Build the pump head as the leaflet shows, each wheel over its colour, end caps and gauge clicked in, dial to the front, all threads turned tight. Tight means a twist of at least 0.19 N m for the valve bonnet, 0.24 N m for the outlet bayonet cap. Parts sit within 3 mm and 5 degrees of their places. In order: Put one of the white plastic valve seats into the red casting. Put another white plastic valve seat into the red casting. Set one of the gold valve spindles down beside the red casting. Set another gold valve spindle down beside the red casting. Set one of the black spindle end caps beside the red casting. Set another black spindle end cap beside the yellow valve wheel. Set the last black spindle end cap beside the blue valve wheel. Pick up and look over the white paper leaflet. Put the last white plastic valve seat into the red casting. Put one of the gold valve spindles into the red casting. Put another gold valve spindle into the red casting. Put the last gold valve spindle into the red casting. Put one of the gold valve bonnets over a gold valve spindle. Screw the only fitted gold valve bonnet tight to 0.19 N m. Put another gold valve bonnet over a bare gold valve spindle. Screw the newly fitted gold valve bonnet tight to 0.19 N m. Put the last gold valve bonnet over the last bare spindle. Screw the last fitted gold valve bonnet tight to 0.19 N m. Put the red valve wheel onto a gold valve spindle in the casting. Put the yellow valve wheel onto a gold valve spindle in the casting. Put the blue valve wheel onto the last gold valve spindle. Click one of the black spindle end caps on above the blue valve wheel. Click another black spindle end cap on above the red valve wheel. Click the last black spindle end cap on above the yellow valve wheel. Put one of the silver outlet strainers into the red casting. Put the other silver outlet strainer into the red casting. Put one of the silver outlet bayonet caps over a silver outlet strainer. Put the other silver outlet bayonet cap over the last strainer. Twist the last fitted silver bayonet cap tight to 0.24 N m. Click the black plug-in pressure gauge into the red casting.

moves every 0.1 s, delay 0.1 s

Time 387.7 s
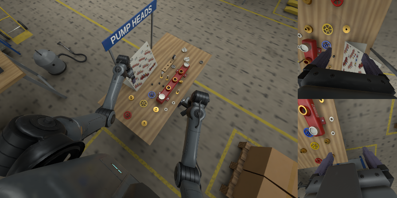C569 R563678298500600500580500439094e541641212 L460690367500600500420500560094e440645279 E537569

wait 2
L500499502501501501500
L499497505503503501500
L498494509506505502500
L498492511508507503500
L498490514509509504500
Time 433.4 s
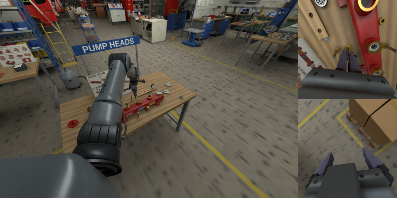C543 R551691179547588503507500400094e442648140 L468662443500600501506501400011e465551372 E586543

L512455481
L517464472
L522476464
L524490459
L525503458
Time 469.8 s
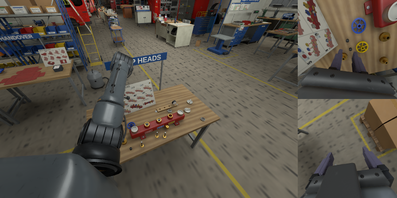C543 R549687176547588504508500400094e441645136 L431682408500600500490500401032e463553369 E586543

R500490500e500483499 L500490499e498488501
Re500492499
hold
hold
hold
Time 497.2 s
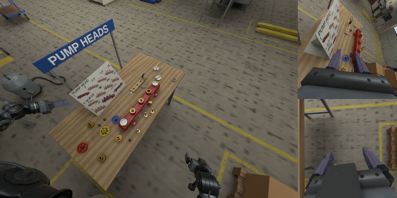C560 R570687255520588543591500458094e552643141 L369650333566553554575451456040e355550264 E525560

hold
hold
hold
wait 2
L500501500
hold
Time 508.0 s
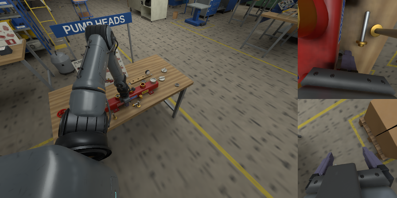C551 R558684195546588512526500403094e459641136 L452686387500600500555500416000e450542369 E575552

L500503496
L501503493
L502503488
L503503485
L503503484
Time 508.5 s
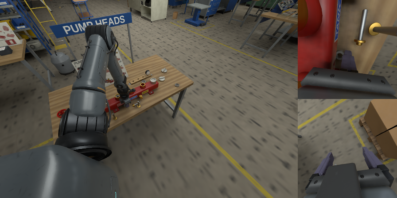C551 R558684195546588512526500403094e459641136 L453686384499600501555501416000e450542368 E575552

L502503484
L502500487
L503499488
L503499487
L502500488
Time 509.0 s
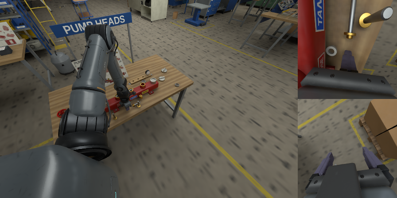C551 R559684195546588512526500403094e459641136 L454687376500600501555501416000e450541368 E575552

L502500491
L502499495
L501497497
L500493499
L499488500
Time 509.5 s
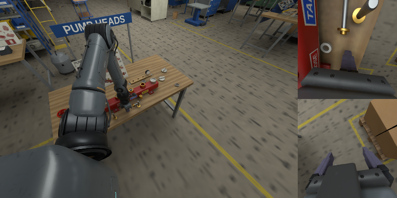C551 R558684195546588512526500403094e459641136 L454685373500600500555501416000e451540368 E575552

L499489501
L500495500
hold
hold
hold
hold
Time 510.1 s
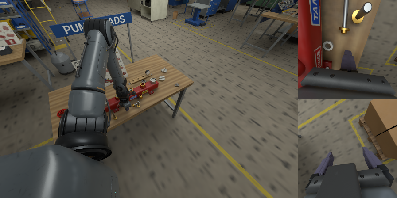C551 R558684195546588512526500403094e459641136 L454682374500600500555501416000e452537367 E575552

hold
L499500501
hold
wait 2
L500498500500493499540
L499496502500484499540
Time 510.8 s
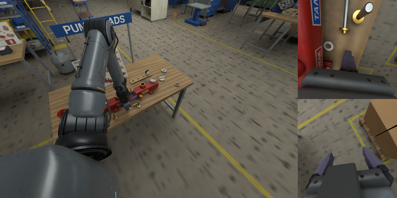C551 R559684195546588512526500403094e459641136 L454682374500600500558500419000e451537367 E575552

L498496505501476499540
L497496508502471499540
L496497509502467499540
L496499510502466499538e494499499
L496500511502466499500e495501500
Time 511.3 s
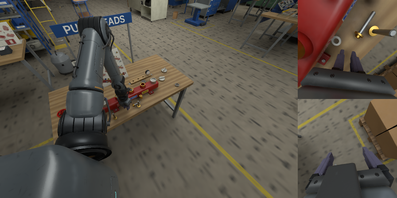C551 R558684195546588512526500403094e459641136 L452680378501600504593500462036e448535366 E575552

L495500511502466499500
L495500511502466500500
L495501510502466500500
L495501510503466500500
L495501509503467501500
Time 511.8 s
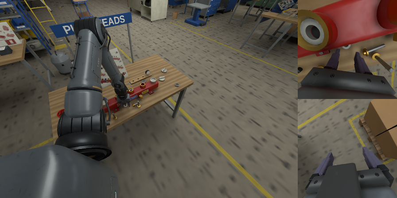C551 R558684195546588512526500403094e459641136 L450680384498600508597500526045e443536366 E575552

L496501508502472501500
L497501506501479501500
L499500503500489500500
L500500501500497500500
hold
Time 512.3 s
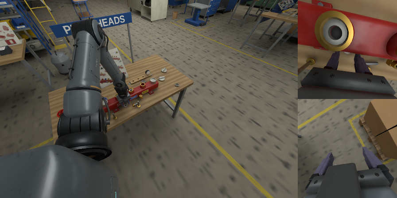C551 R558684195546588512526500403094e459641136 L448681387494600508583500555045e441538366 E575552

hold
L500508499
L500515499
L500516499
L501513500
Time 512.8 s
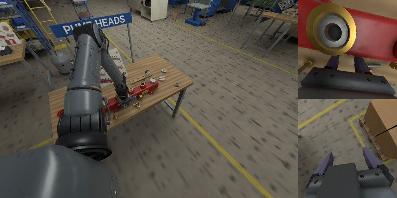C551 R558684195546588512526500403094e459641136 L448686386494599508583500555045e440543368 E575552

L501508500
hold
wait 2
L500500500500500500474
hold
hold
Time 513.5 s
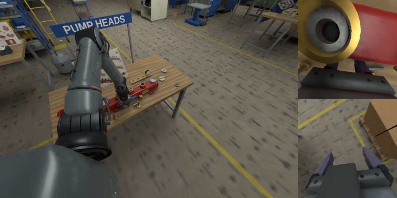C551 R558684195546588512526500403094e459641136 L449688386494599508584500555041e440545368 E575552

hold
hold
hold
L501498498
L503496495
L504491495
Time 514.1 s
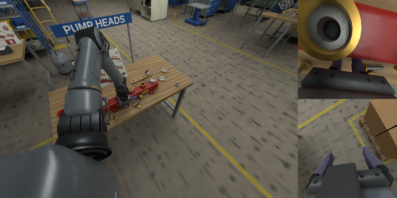C551 R558684195546588512526500403094e459641136 L449687385494599508583500555030e440544368 E575552

L504483496
L507475497
L515467496e509470490
L522464501e510469488
L526465512e508475489
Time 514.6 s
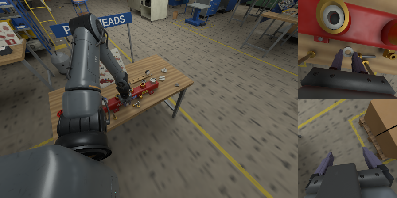C551 R559684195546588512526500403094e459641136 L456672384494599509584500555030e444530364 E575552

L528468522e507481491
L528472530e508488495
L527478534e508496499
L526482537e509502502
L526485539e511507504
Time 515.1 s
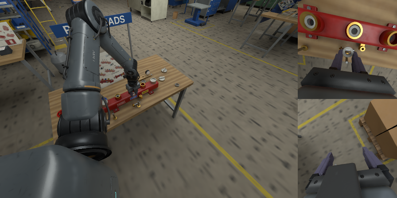C551 R558684195546588512526500403094e459641136 L471658400494600508584501555030e448525362 E575552

L525488540e513511506
L525492541e516515508
L524495542e519519509
L520502537e519522509
L514509527e516521507
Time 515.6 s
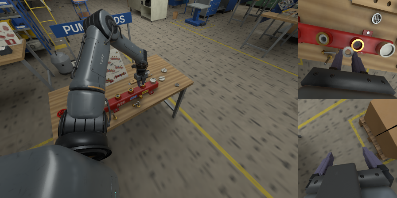C551 R559684195546588512526500403094e459641136 L484655422494600508584501555030e458535366 E575552

L508510516
L503506506
hold
L500500500
hold
L500501500501500498500
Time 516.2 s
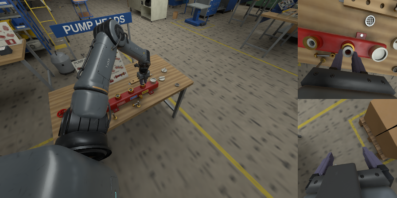C551 R558684195546588512526500403094e459641136 L486657426494599508584500555030e460539367 E575552

L500503501503500495500
L500504501505500493500
L500504501505500493500
L501504500503500495500
L501505500
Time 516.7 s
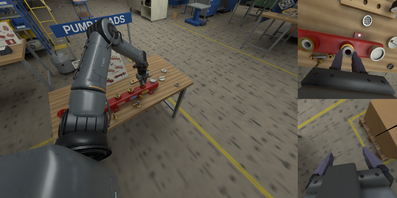C551 R558684195546588512526500403094e459641136 L486659426504599515583489555030e452539368 E575552

L500503499
L497501498
L497501499498500503500
L499502500495500509500
L499503500494500510500
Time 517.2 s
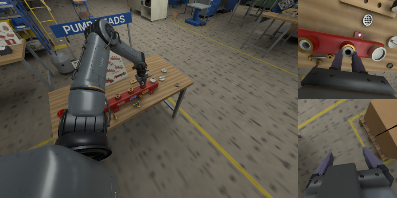C551 R558684195546588512526500403094e459641136 L486660426502599513583492555030e456540368 E575552

hold
hold
L499501500500500500500
hold
hold
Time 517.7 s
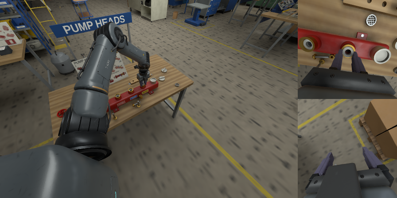C551 R559684195546588512526500403094e459641136 L486661426495600508584500555030e459542368 E575552

L499501500500500500514
hold
hold
hold
hold
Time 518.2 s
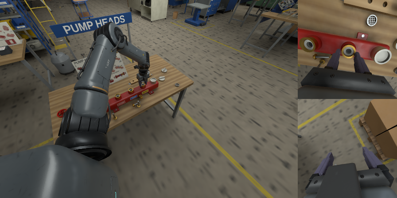C551 R558684195546588512526500403094e459641136 L486661426495600508584500555044e459542368 E575552

hold
L500494499
L499484497
L497482485499500499500
L493489467498500499500
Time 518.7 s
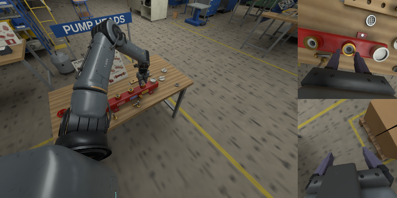C551 R559684195546588512526500403094e459641136 L485656423495600508584499555044e456537367 E575552

L489499453497500499500
L488507449497500498500
L488513449497500498500e484489494
L488516450496500498500e490493496
L490518456
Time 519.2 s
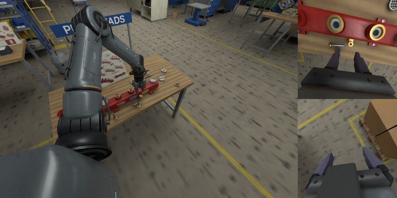C551 R558684195546588512526500403094e459641136 L479660396499600503584500555044e446529363 E575552

L493518466497500499500
L495514479
L498506492
L500501499
hold
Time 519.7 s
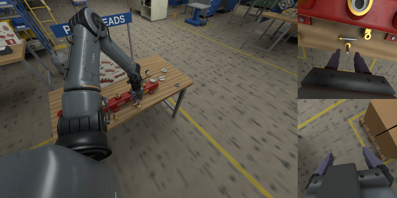C551 R559684195546588512526500403094e459641136 L476665386500600500584500555044e444531364 E575552

L500500500
L500505500500500500482
L500513500
L500519500
L500519500
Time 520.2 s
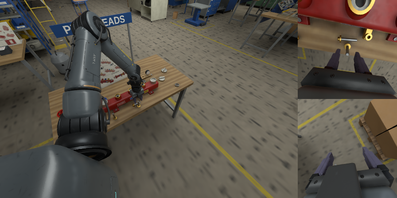C551 R558684195546588512526500403094e459641136 L476670386500600500584500555044e444535366 E575552

L500513500
L500506500
L500501501
hold
hold
hold
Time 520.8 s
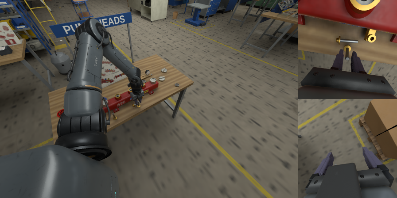C551 R558684195546588512526500403094e459641136 L476674386500600500584500555026e444539367 E575552

hold
L500500500500500500474
hold
hold
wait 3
L500495500
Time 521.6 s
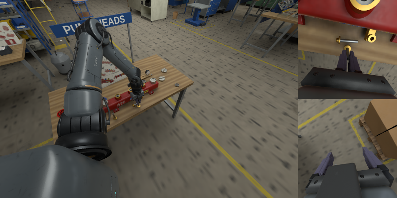C551 R558684195546588512526500403094e459641136 L476674386500600500584500555011e444539367 E575552

L500486500
L501476502
L502469505
L503465514
L504464523e504477488
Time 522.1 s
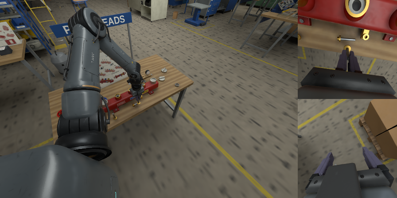C551 R558684195546588512526500403094e459641136 L477661389500600500584500555011e444528363 E575552

L506465532e506483491
L507469538e507490495
L508473541e509497500
L508477543e511503503
L509482544e515508505
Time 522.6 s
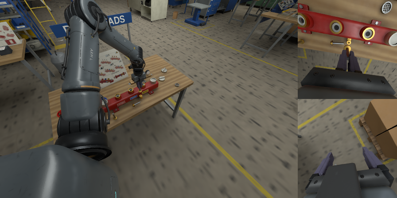C551 R558684195546588512526500403094e459641136 L481644410500600500584501555011e449523361 E575552

L509487545e518514508
L508495540e518518509
L506505530e515520509
L503509517e509516507
L501505507e503507503
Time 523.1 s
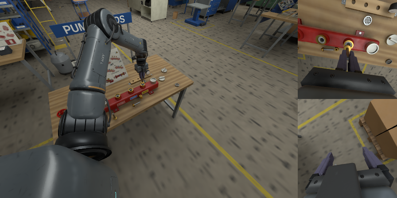C551 R559684195546588512526500403094e459641136 L485643428499600500584501555011e457532365 E575552

hold
hold
hold
L500505500
L499510500
L499511500
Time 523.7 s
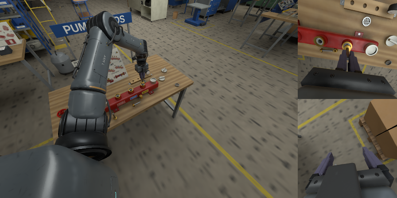C551 R559684195546588512526500403094e459641136 L485645428500600500584500555011e457534366 E575552

L499511500
L500510500
L500508500
L500504500
hold
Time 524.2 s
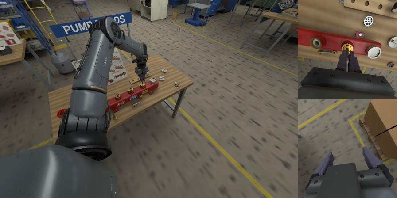C551 R558684195546588512526500403094e459641136 L484650428500600500584500555011e458537367 E575552

hold
L500500500500500499515
hold
hold
hold
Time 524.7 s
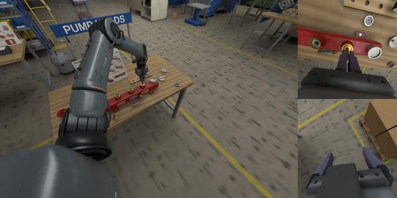C551 R558684195546588512526500403094e459641136 L485650428501600500584500555011e457537367 E575552

hold
hold
L500498500
L500489500
L500480499500498501500
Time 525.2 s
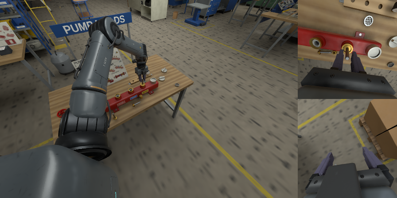C551 R559684195546588512526500403094e459641136 L484648428500600500584500555026e457536367 E575552

L499474495501490502500
L496475489503480502500
L492490477504472503500e485482492
L488507467503468505500
L488519465503466506500
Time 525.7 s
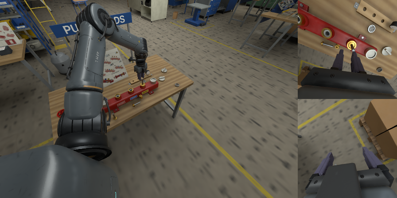C551 R558684195546588512526500403094e459641136 L481641419494600504555500583026e450527363 E575552

L489525467502465506500
L490528469501465506500
L491530471501465506500
L491532473500466506500e499528511
L492534474499466506500e500531511
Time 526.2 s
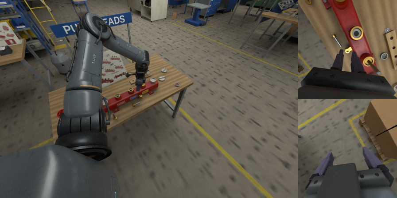C551 R558684195546588512526500403094e459641136 L476657402481598498493500600026e446538367 E575552

L493535477498466506500e499538511
L495536481498467506500e499543510
L497531487498472505500
L498523493498480503500
L499512498499489501500
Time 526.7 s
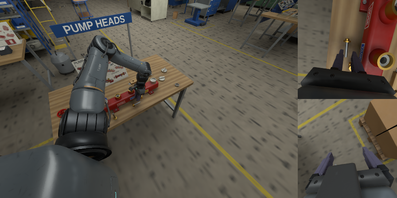C551 R559684195546588512526500403094e459641136 L473674393477596483441500581026e446557371 E575552

L500504500
L501500500500500500500
hold
hold
L500508500
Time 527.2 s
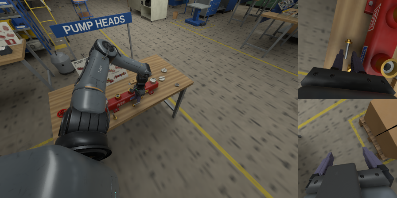C551 R559684195546588512526500403094e459641136 L473675393477596482439500579026e446559372 E575552

L500515500
L500519500
L501519500
L500517500
L500513500
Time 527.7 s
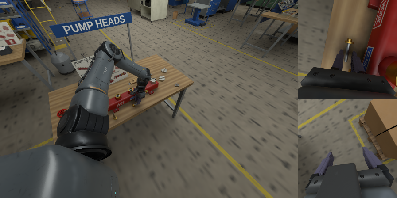C551 R559684195546588512526500403094e459641136 L473684393476595482439500579026e452561372 E575552

L500508500
hold
hold
hold
L500500500500500500474
hold
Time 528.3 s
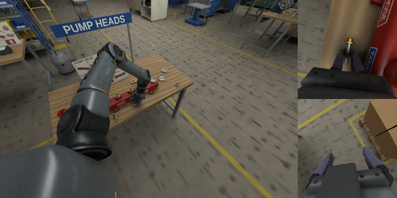C551 R558684195546588512526500403094e459641136 L473686393477596482439500579026e454562372 E575552

hold
hold
hold
hold
L500498500
L500489500
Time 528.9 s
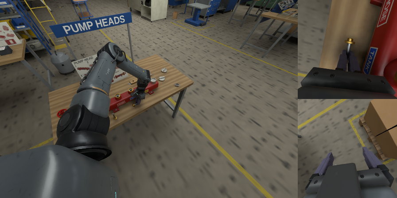C551 R558684195546588512526500403094e459641136 L473686393477596482439500579011e453562372 E575552

L500481501
L500482502501499499500e479497499
Re500501501 L500487500503497497500e477499498
L501490499503497497500
L502490500503497497500
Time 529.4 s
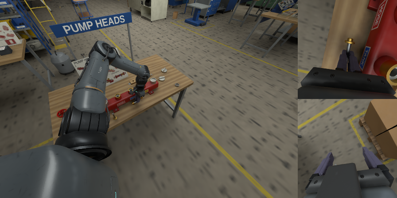C551 R558684195546588512526500403094e459641136 L473678393481597485437500577011e443560371 E575552

L502490501503497496500e492483497
L503488501504496495500
L502483502508492492500
L502478504511488489500
L502474504514485487500
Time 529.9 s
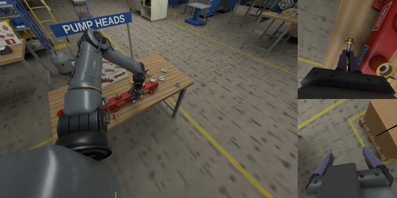C551 R559683195546588512526500403094e459641136 L475669394495600496427499568011e438543368 E575552

L501470505518483485500
L501466506521481485500
L500463508523480486500e482465478
L499462509525480488500e486471480
L497462510526481490500e490480484
